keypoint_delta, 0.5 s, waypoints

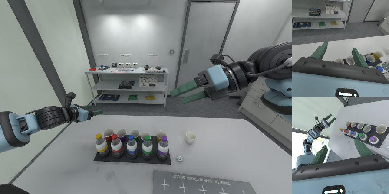R 115 158 278, -76 58 29, 64 57 52, 86. L -295 341 457, 32 43 84, 92 8 -39, 78. Base. Camera 646, 0 49 87, 100 0 0

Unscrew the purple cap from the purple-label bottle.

R500499500500502501500501502 L538513498488499513472510494 B500500500
